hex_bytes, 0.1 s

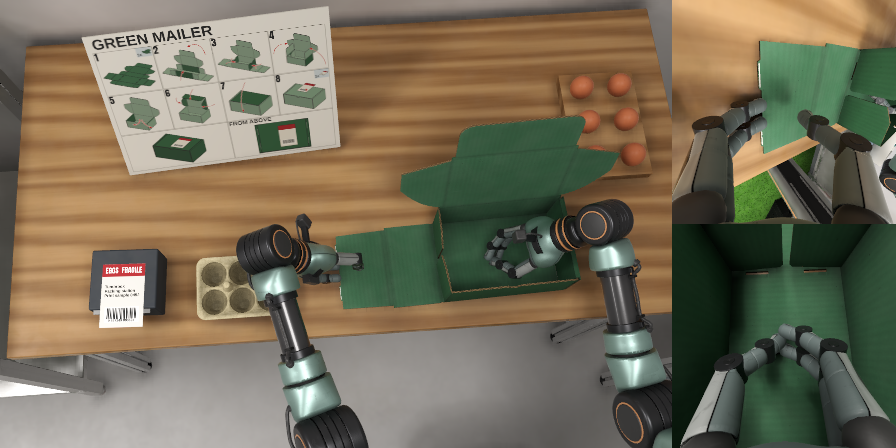R 300 1299 325, -59 81 -5, -11 -2 99, 0, tips 0 -6 144, 12 2 146, -12 2 144. L 18 1291 301, 56 83 6, 82 -56 9, 34, tips 0 24 146, 12 -27 147, -12 -27 147. Base. Camera 1322, 0 96 29, 100 0 0

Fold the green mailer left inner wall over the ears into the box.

800800800800800800FFF80080080080080080080080080080A82B7D97C480081FD8A800800800800800800800815805800800800
